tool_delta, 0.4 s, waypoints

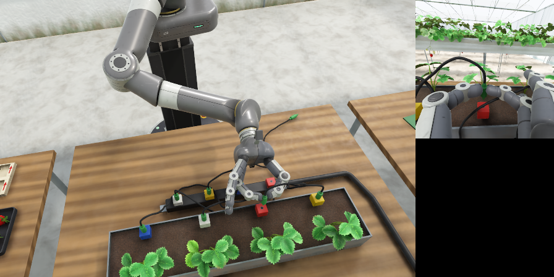R 113 635 312, 11 11 -99, -99 -1 -11, 5, tips 0 -16 158, 30 92 178, 0 12 160, -30 91 178. Base. Camera 1621, -4 78 63, 100 5 0

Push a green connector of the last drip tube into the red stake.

R488501500500499501495t500510495i500501500m500484491r500501500 B500500500
